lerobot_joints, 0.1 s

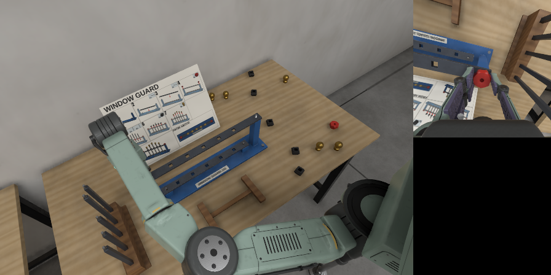R joints -57 106 85 72 76 99 -10, 792 203 201, 1 0 -100, 11 99 0, 33. Torso joints 596. Base. Camera 350 318 874, 43 -42 -80, -78 -62 -9
{"j1.pos": -57.4, "j2.pos": 106.0, "j3.pos": 84.5, "j4.pos": 72.1, "j5.pos": 76.2, "j6.pos": 99.4, "j7.pos": -10.3, "grip.pos": 28, "t1.pos": 596.4, "forward.pos": 0.0, "left.pos": 0.0, "turn_left.pos": 0.0}

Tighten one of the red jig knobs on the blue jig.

{"j1.pos": -57.3, "j2.pos": 104.8, "j3.pos": 83.0, "j4.pos": 72.0, "j5.pos": 77.6, "j6.pos": 100.9, "j7.pos": 17.7, "grip.pos": 0, "t1.pos": 596.4, "forward.pos": -0.3, "left.pos": -0.1, "turn_left.pos": 0.0}
